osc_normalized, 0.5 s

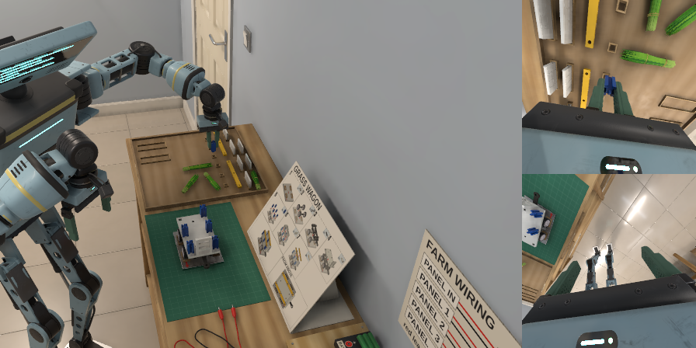R 458 -195 330, 0 0 -100, 0 -100 0, 110. L 360 586 73, 1 0 -100, -74 -67 0, 17. Base. Camera 1216 -944 1220, -32 74 -59, 91 42 5

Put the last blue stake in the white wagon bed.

[0.000, 0.000, 0.000, 0.000, 0.000, 0.000, -1.00, 0.174, -0.633, 0.252, 0.006, -0.004, 0.015, 1.00, 0.000, 0.000, 0.000]
